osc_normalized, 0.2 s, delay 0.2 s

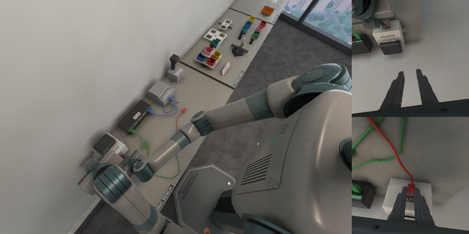R 597 168 51, 70 0 -71, 0 100 -1, 17. L 586 253 311, 70 0 -71, -1 100 0, 30. Base. Camera 265 214 935, 23 -42 -88, -83 -55 4

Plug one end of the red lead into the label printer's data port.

[0.000, 0.000, 0.000, -0.001, -0.004, -0.001, 1.00, 0.000, 0.000, 0.000, 0.000, 0.000, 0.000, 0.54, 0.000, 0.000, 0.000]
